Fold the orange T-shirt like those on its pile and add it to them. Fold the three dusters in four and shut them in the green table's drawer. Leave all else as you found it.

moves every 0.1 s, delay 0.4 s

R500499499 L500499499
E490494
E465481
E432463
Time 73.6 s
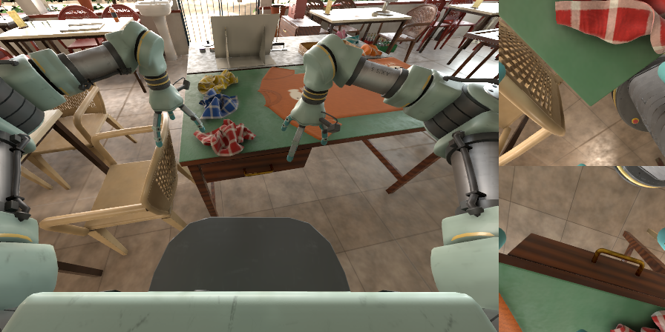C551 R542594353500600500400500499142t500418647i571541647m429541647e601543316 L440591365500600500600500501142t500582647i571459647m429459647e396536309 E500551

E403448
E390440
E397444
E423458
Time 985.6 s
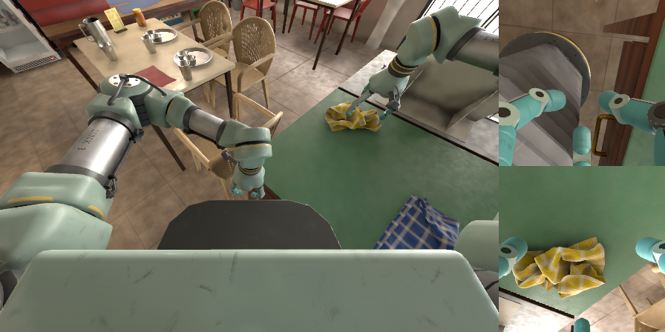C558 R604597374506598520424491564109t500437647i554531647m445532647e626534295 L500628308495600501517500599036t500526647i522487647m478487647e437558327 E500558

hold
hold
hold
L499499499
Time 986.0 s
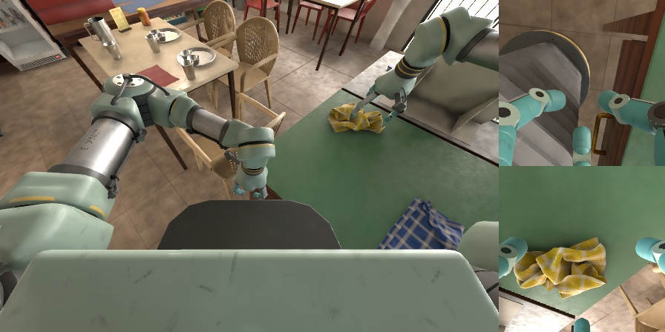C558 R607597372506598520424491565109t500437647i554531647m445532647e628534293 L502627307495600501518500598036t500526647i522487647m478487647e438558328 E500558

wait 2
R500500501501498499500t500501500i499499500m501499500
R501502504502495497500t500504500i498499500m503498500
R503506508504492495500i497498500
R504508511505490493500t500504500i497498500m504498500
R505510513505488491500t500515500i483490500m517490500
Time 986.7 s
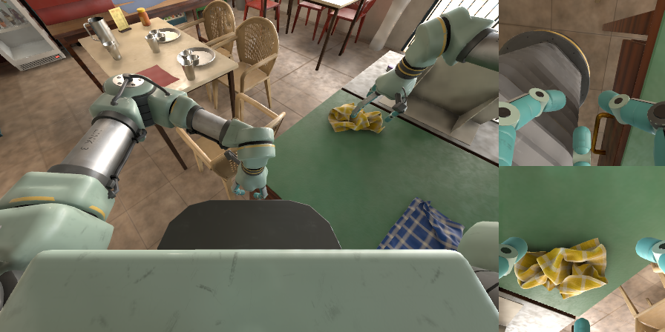C558 R607597372506598520424491565109t500437647i554531647m445532647e628534293 L502627307495600501518500598036t500526647i522487647m478487647e438558328 E500558

R505510513505487491500t500502500i497498500m504498500
R505510514506487491500t500500499i498499499m502499499
R505510514506487491500t500497499i501500499m499501499
R506510514506487491500t500501500
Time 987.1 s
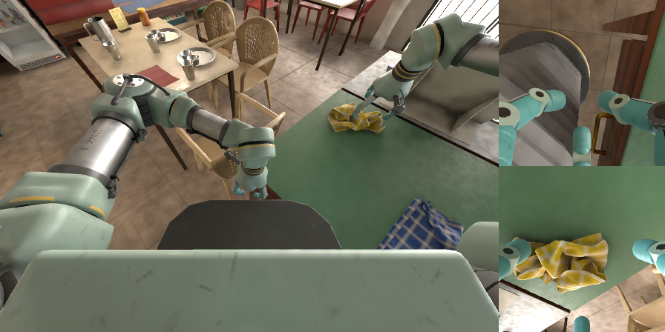C558 R608599375509596525419493558101t500442647i551529647m449529647e627535294 L502627307495600501518500598036t500526647i522487647m478487647e438558328 E500558

R506510514506486491500t500503500i496498500m504498500
R506510514506487491500t500505500
R506510514506487491500t500505500i495498500m504497500
R505511514506487491500t500505500i496498500m504498500
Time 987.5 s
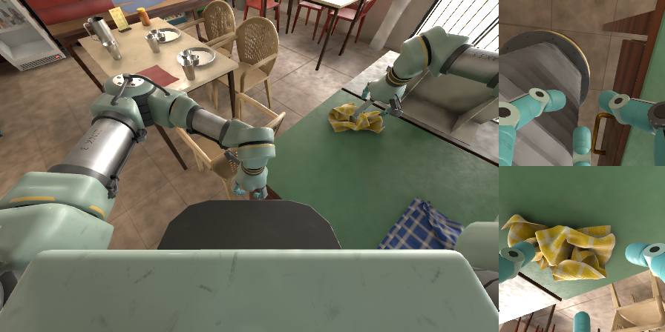C558 R611603380514594532411498545090t500445646i545526647m455526646e627537295 L502627307495600501518500598036t500526647i522487647m478487647e438558328 E500558

R506510514506487491500t500505500i496497500m504497500
R505511513506487491500t500505500i496498500m504498500
R506510514506487491500t500505500i496497500m504497500
R506510514506486491500t500505500i496498500m504498500
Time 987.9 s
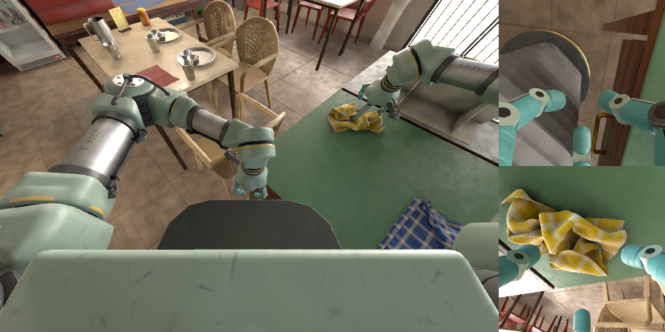C558 R613607385518590541405505531080t500450646i541524647m459524646e626539296 L502627307495600501518500598036t500526647i522487647m478487647e438558328 E500558

R506510514506486491500t500505500i496497500m504498500
R506510514506487492500t500505500i496497500m504498500
R506510513506487492500t500505500i496497500m504498500
R506510514506487491500t500505500i495498500m504497500
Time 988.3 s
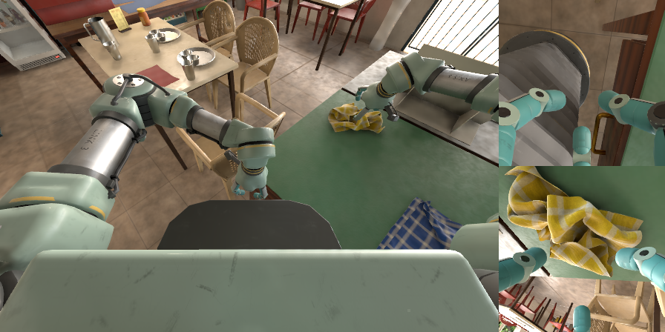C558 R615611391520585549402513517070t500456646i537521647m463521646e626543296 L502627307495600501518500598036t500526647i522487647m478487647e438558328 E500558

R506510514507487491500t500505500i495498500m504497500
R506511514506487491500t500505500i495498500m504497500
R506510513506487492500t500504500i496497500m504498500e496511504
R505508511505489493500i496497499m504498499e495509506
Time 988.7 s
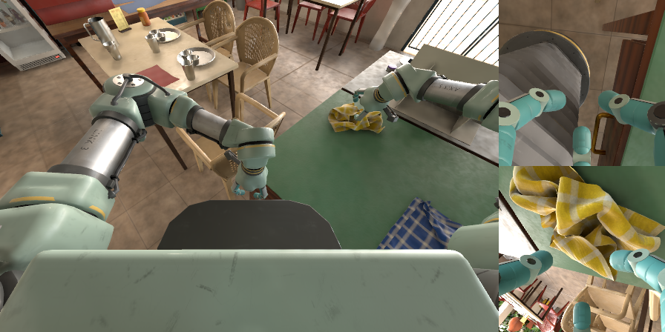C558 R617615396519579558402521503059t500462646i532518647m467519647e626546297 L502627307495600501518500598036t500526647i522487647m478487647e438558328 E500558

R504506508504491494500t500512496i484491494m516491494
Rt500504499i495497498m505497498
R500501502502497498500t500511496i487492494m513492495
R499498500501499499500t500495502i508505503m493504503
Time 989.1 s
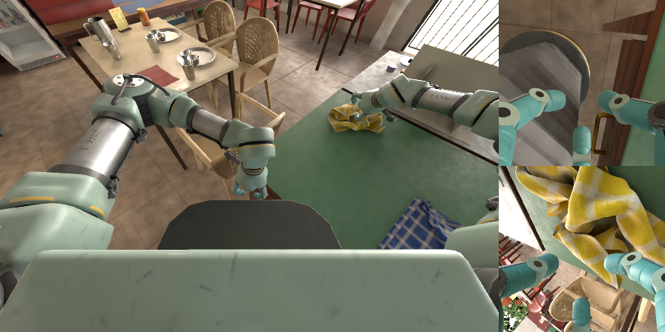C558 R620618401518574565405531491047t500468646i527516647m472516646e625550297 L502627307495600501518500598036t500526647i522487647m478487647e438558328 E500558

hold
Rt500493503i510506504
hold
hold
